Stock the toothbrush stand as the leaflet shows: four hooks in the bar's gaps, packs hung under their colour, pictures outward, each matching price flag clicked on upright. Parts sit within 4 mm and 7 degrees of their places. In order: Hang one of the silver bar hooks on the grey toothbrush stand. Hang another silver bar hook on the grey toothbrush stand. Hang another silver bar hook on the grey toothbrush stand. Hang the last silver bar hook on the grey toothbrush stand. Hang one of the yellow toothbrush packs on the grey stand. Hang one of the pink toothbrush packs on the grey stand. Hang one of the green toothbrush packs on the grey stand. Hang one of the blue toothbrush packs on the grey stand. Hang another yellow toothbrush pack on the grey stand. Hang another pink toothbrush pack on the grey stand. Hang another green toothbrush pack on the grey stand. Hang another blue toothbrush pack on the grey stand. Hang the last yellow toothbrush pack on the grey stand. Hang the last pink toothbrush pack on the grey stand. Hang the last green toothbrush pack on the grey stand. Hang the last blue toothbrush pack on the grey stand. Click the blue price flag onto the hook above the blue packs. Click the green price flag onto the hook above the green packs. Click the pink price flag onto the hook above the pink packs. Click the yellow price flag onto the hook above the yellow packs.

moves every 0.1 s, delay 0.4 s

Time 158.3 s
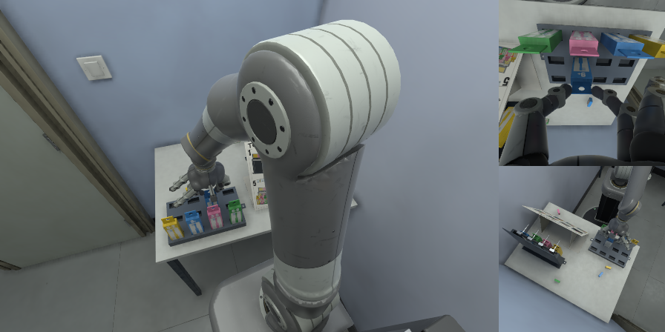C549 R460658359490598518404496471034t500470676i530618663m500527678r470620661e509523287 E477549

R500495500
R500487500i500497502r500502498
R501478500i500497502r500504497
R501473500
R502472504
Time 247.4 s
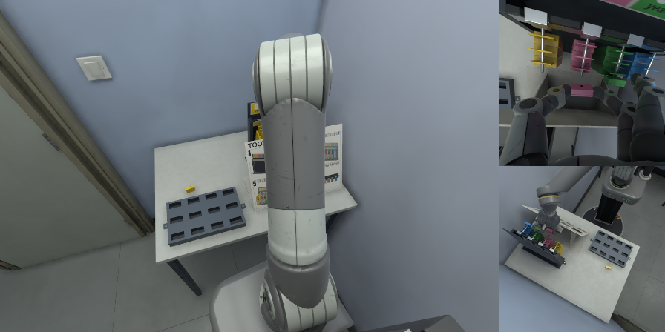C549 R534643424507598518592487537036t500469676i530594677m500528678r470599675e511536322 E477549

hold
R500501500
hold
hold
hold
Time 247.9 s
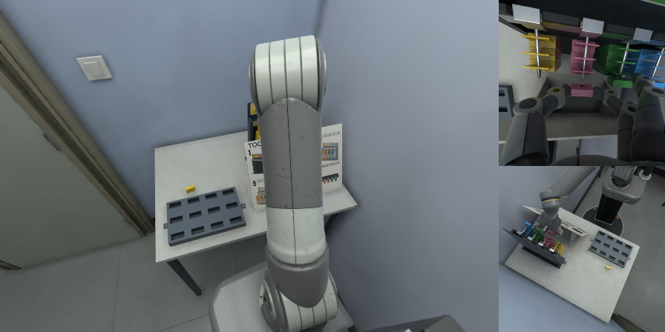C549 R534646424508598519593486533036t500469676i530594677m500528678r470599675e510536323 E477549

R500499502499500501500
R500498505
R500499506499500501500
R499499506
R499499505
R499499504
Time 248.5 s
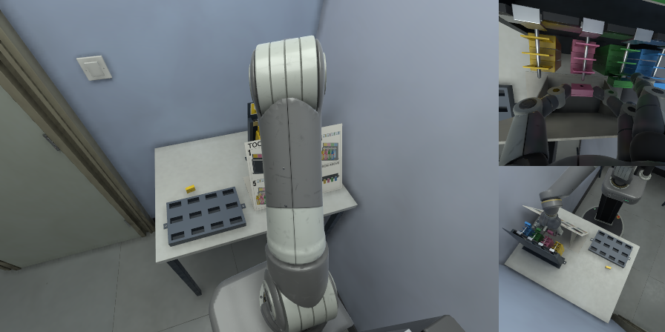C549 R534646424507598519593487533036t500469676i530594677m500528678r470599675e510537324 E477549

hold
R500500501
hold
hold
hold
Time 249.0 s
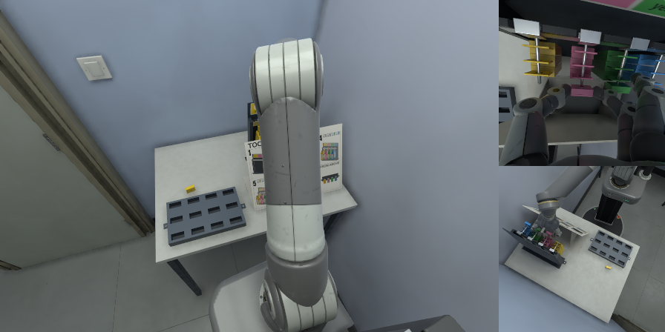C549 R533646427506598518594488533036t500469676i530594677m500528678r470599675e510538326 E477549

R499500503
R499500505
R499501505
R499500504
R499499503
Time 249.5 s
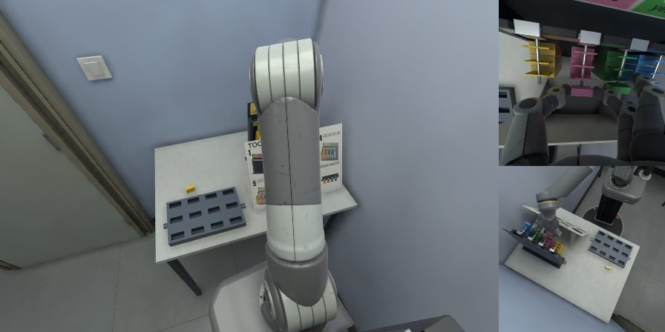C549 R533646427506598518594488533036t500469676i530594677m500528678r470599675e510538326 E477549

R499499503
hold
R500500500
R500500498
R501500496
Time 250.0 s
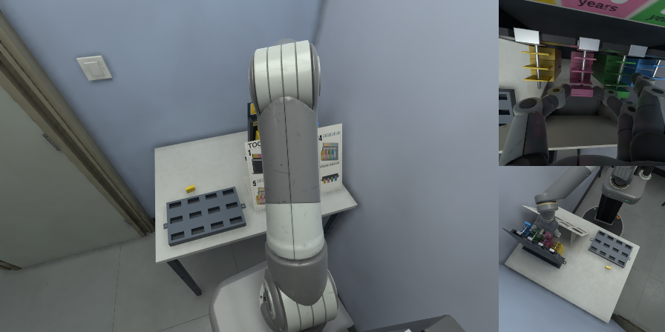C549 R533646429506598518594488533036t500469676i530594677m500528678r470599675e510540328 E477549

R501500496
hold
hold
hold
R500499499503500501500
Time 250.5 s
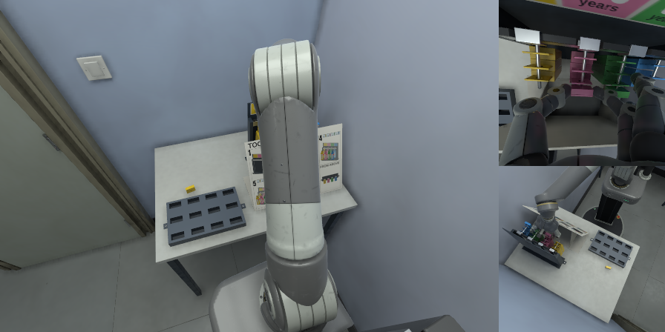C549 R533646429506598518594488533036t500469676i530594677m500528678r470599675e510539327 E477549

R501499499506501503500
R501500499507501504500
R500501500507500503500
R499500502504500502500
R499499502
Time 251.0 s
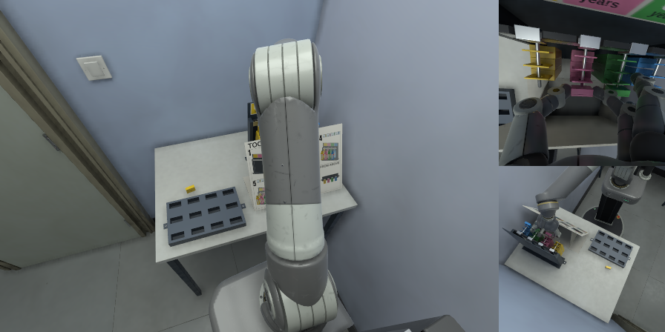C549 R533646428506598519594488533036t500469676i530594677m500528678r470599675e511538326 E477549

R499499504
R499500504
hold
R499500502
R500500499
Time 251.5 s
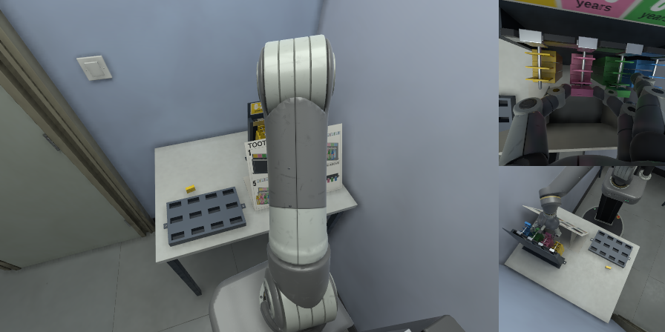C549 R533646429502596528594490531036t500469676i530594677m500528678r470599675e513536323 E477549

R501500496
hold
hold
hold
hold
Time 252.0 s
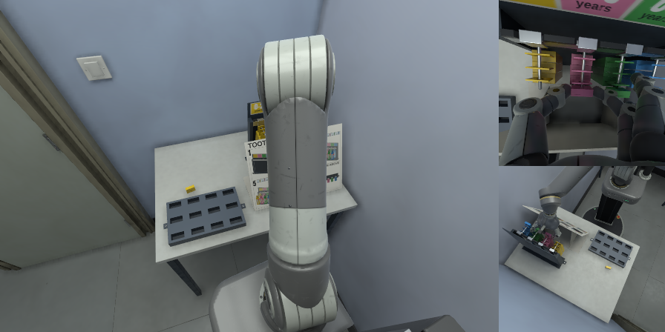C549 R533646429501596528594490531036t500469676i530594677m500528678r470599675e513536323 E477549

Rt500503499m500496499
Rt500499500m500499500
Rt500498500m500501500
R501500498t500497500m500503500
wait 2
Rt500499500i500506497r500505497
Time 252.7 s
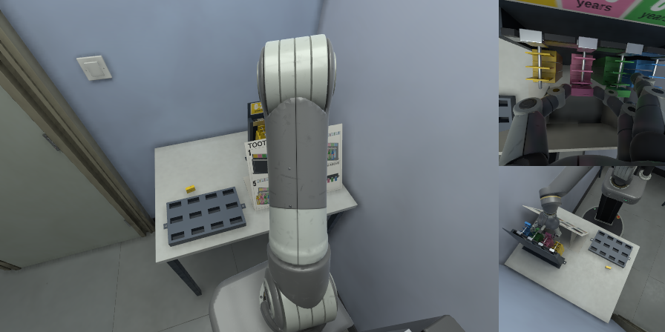C549 R533646429501596528594489531037t500469676i530594677m500529678r470599675e513536322 E477549

Rt500499500i500517491r500514491
Ri500520488r500519487
Ri500519487r500518487
Ri500514489r500513490
Ri500511492r500508494
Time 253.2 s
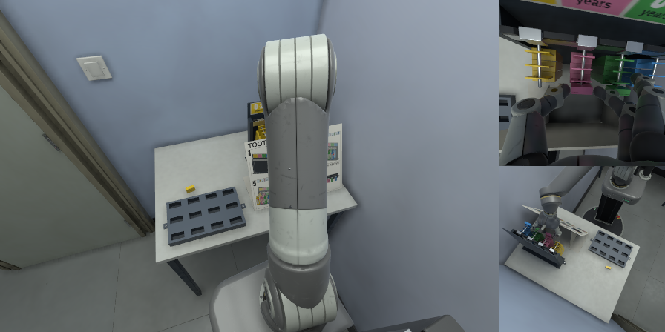C549 R533646428502596528594489531043t500466676i530595676m500532678r470600675e513536322 E477549

hold
R500495499t500498500i500504497m500503500r500502498
R500487498
R499480497t500498500
R495478495m500501500
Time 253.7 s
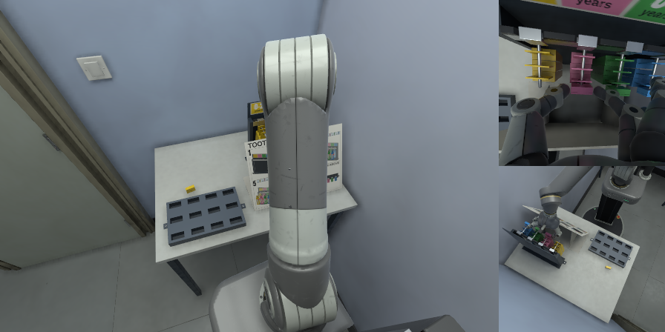C549 R533646428502596528594489531043t500466676i530621660m500532678r470622659e513536322 E477549

R485483493499498500500r500503497
R471491489498496500500r500503497
R456500485497496500500
R445507482497495501500r500503497
R439512481497494501500r500503497
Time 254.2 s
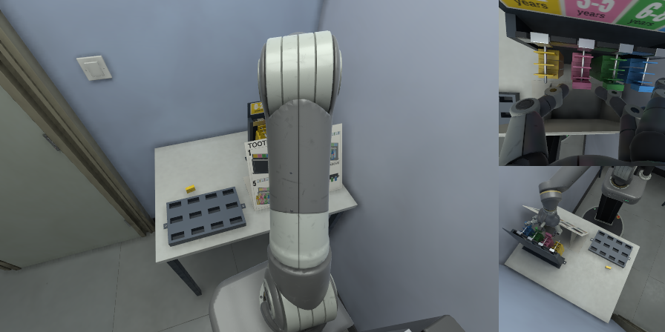C549 R532638427502596528594489531048t500464676i530625657m500535678r470620661e513533318 E477549

R439514481497493500500r500506495
R439517482497493499500
R439519483498493499500
R440522483497494500500
R442524482496496501500
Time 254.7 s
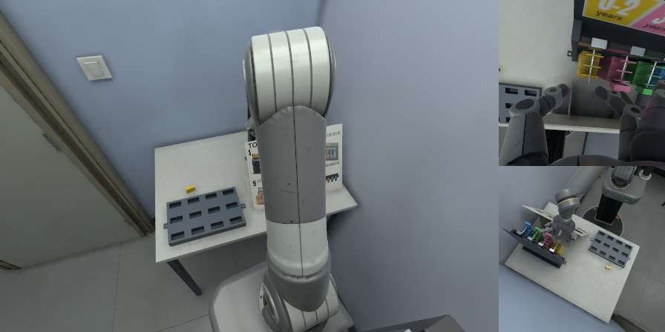C549 R507639418498597524591492540048t500464676i530625657m500535678r470618663e507531312 E477549

R443528481497498501500
R445530479497499501500
R447532476497500501500
R449533476498502501500
R450534476498502501500
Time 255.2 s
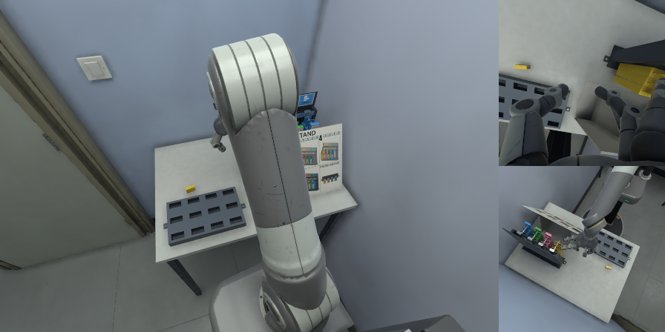C549 R474650408497598518586493550048t500464676i530625657m500535678r470624657e496533312 E477549

R451534476498502501500
R458533479498502501500
R469530485498501501500
R481523490
R491514496499500501500
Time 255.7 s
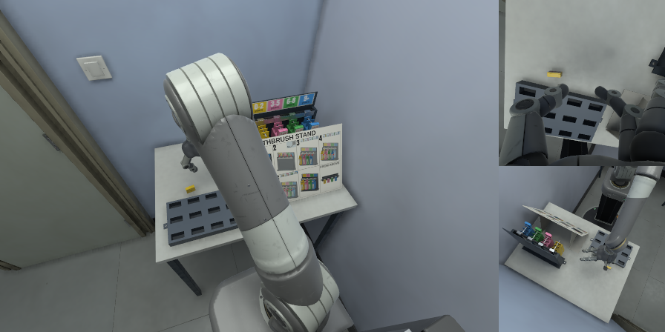C549 R445668395496599513587497549048t500464676i530625657m500535678r470624657e481541315 E477549

R497507498
R500503500
hold
hold
hold
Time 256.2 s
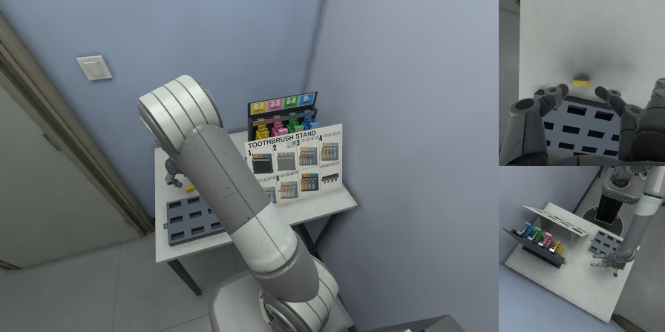C549 R429683388496599510588499547048t500464676i530625657m500535678r470624657e470549317 E477549

R500500500
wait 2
R500509500500501500500
R501518500
R500521500500501500500
R500519500
R501517500e498508508
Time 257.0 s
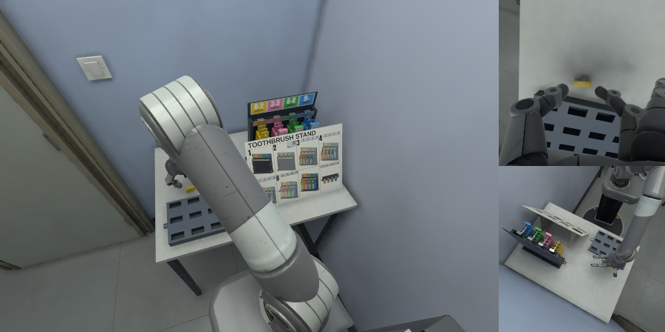C549 R429683388496599509588499548048t500464676i530625657m500535678r470624657e470549318 E477549

R501514500e499507507
R500508500e499504503
R500503499
hold
hold
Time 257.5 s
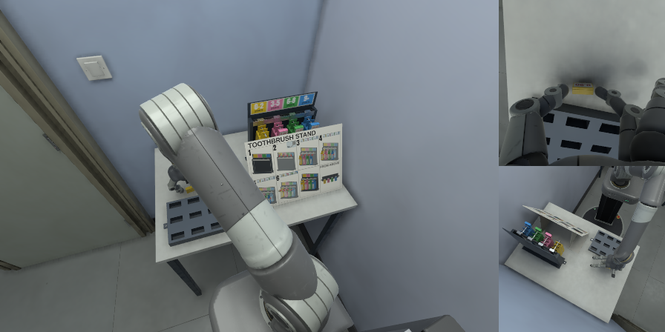C549 R429694388496599509589499546048t500464676i530625657m500535678r470624657e467554322 E477549

hold
Rt500505500m500496500
Rt500511500m500488500
Rt500503499i500499501m500496499
Rt500503500i500500499m500498500
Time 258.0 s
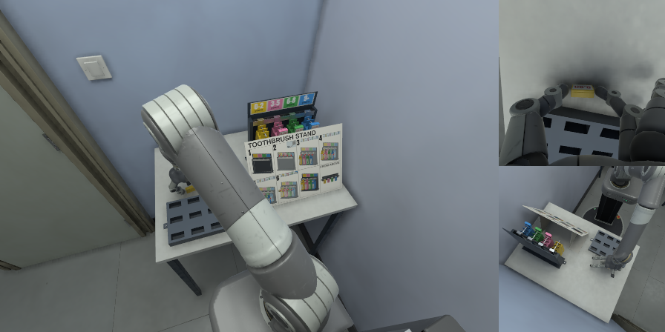C549 R429696388496599509589499546048t500464676i530625657m500535678r470624657e467555322 E477549

Rt500502499i500499500m500497499
Rt500506499i500497503m500492499r500497502
Rt500507499i500493506m500490498r500492507
Rr500492507
Ri500491507r500492506
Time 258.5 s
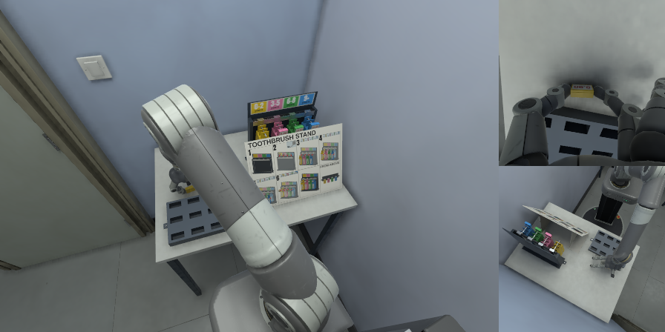C549 R429696388496599510589499546039t500468676i530624658m500530678r470624657e467555322 E477549

Rt500506498i500493505r500492506
Rr500492505
R500498500i500499501r500492505
R500491500i500501499m500490497r500492505
R501482501500499500500r500492505
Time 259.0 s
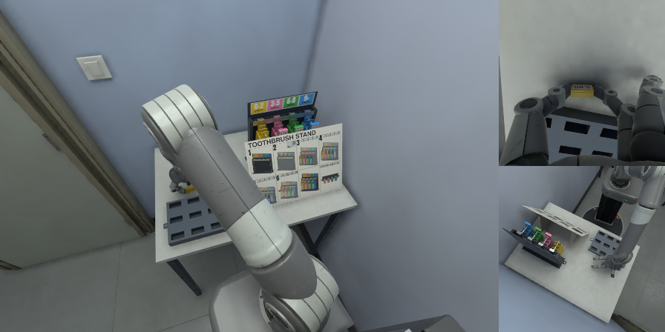C549 R429696388496599510589499546036t500470676i530611668m500529678r470615665e467555322 E477549

R508475505500491500500r500493504
R517472510500481500500
R526474514499472499500
R530477517499466499500m500491498r500497501
R532481519499464499500
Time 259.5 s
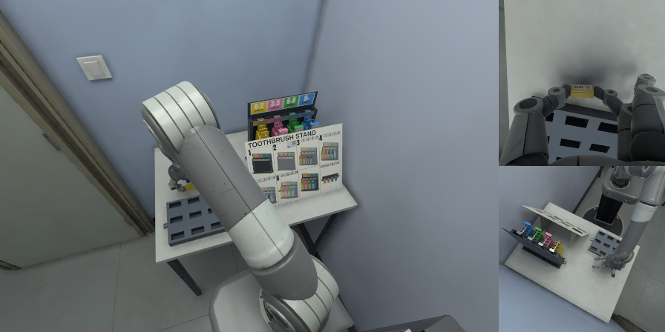C549 R430690388495599510587499549035t500470676i530604673m500529678r470603673e468553321 E477549

R533482519499464499500
R533483518499464499500r500497501
R532484518499464499500
R532484518499464499500
R532484519499463499500
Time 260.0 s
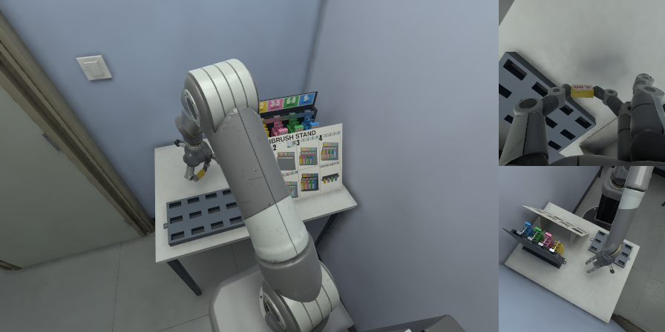C549 R445677397493600506545498589036t500470676i530603674m500529678r470598675e485546326 E477549

R532484518499463499500
R533484517499464499500
R533484517500464499500
R534483516500464499500
R536481514500464499500
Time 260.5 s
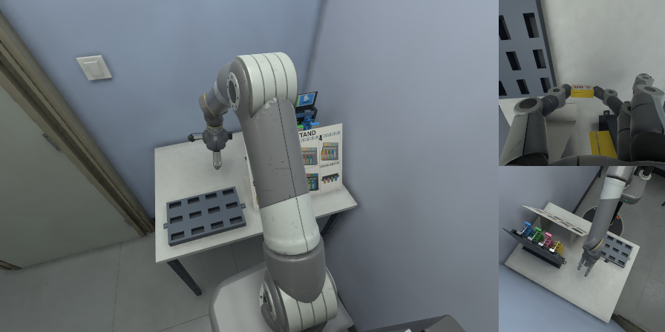C549 R463668407492600499476499597036t500470676i530603674m500529678r470595676e501544332 E477549

R538480511500463499500
R541478507500463499500
R544477504499464499500
R548477500498465499500
R551479499499466499500
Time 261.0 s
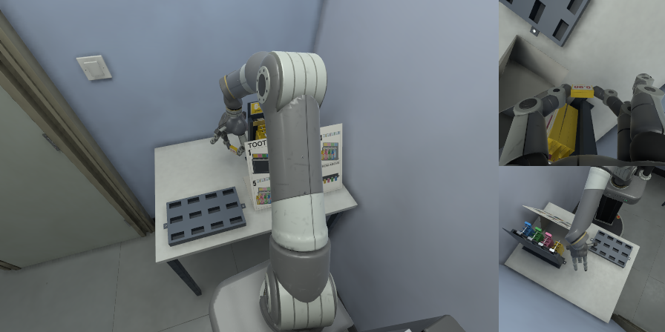C549 R482658415496600495419499559036t500470676i530603674m500529678r470595676e514545335 E477549

R544486502501470500500
R533495505502475501500
R519501507502484501500
R509503506502491500500
R502502502501496500500
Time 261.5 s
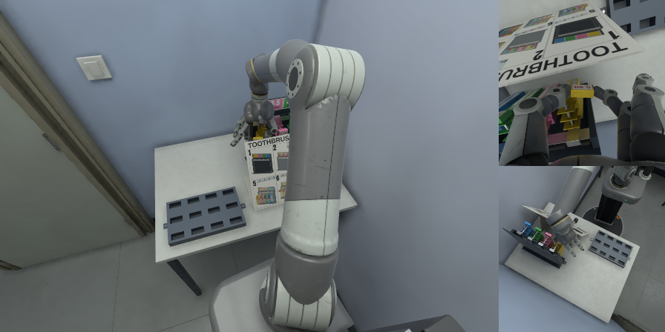C549 R508646416501600494400500495036t500470676i530603674m500529678r470595676e526542331 E477549

R500501500
hold
hold
R500500500
hold
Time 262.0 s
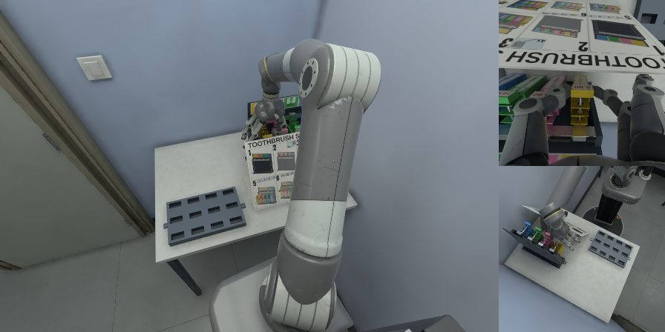C549 R515646419500600497404499473036t500470676i530603674m500529678r470595676e532541330 E477549

hold
R500501503500499501500
R500502505
R500502506500500501500
R499500506
R499499505
R499500504
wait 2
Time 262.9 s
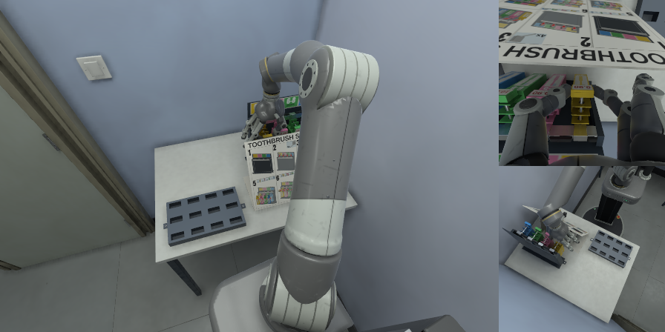C549 R515647421499600497404498472036t500470676i530603674m500529678r470595676e532543332 E477549

R500500500
hold
hold
R499499502
R499499504
R499500505
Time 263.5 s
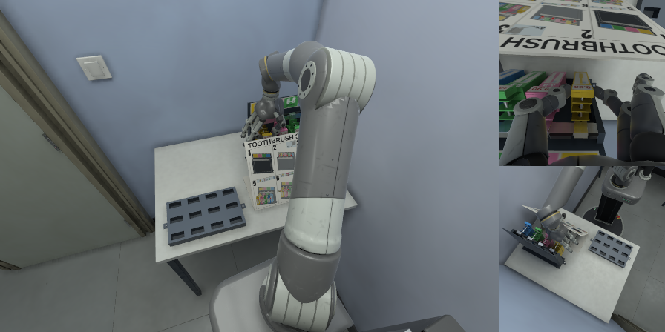C549 R515647422499600497404498472036t500470676i530603674m500529678r470595676e532544333 E477549

R499500504
R499499503
R498499504
hold
R499500502
R500500499
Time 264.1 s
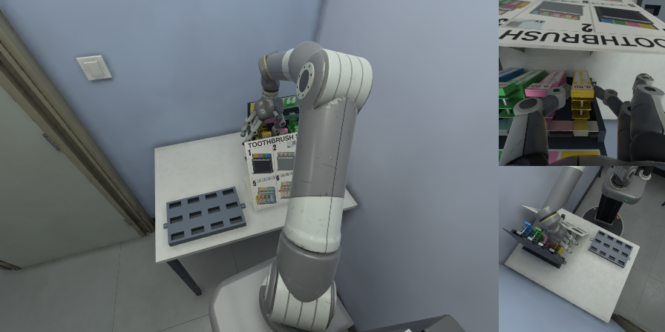C549 R515647424499600497404498472036t500470676i530603674m500529678r470595676e532545335 E477549

R501500497
R501500497
hold
Rt500505499m500490497
hold
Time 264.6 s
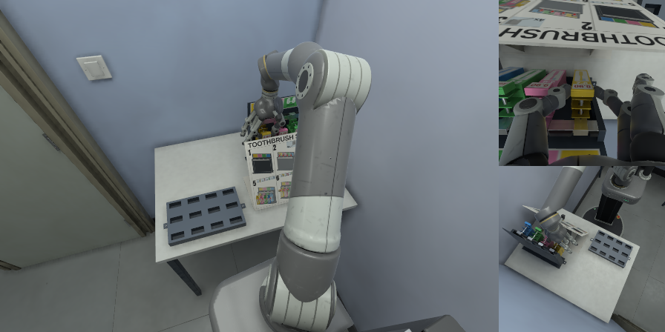C549 R514647424499600497404498472036t500470676i530603674m500529678r470595676e531545335 E477549

R500500500
hold
hold
hold
hold
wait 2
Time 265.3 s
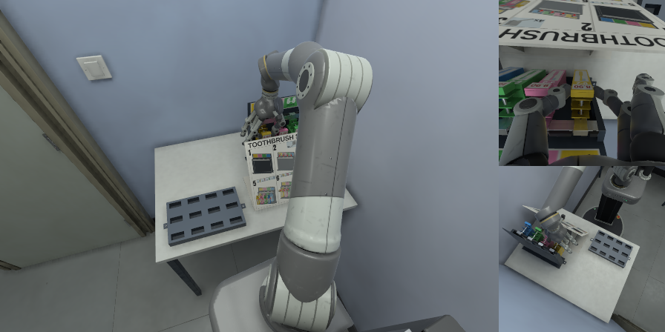C549 R515647424499600497404498472036t500470676i530603674m500529678r470595676e532545334 E477549

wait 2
Rt500502500i500503499m500495499
Rt500499500i500501500m500501500
Rt500498500m500502500
R500500500t500497500m500503500
Rt500497500
Ri500503498r500504498
Ri500509494r500514493
Rt500499500i500516489r500520489
Ri500513491r500519488
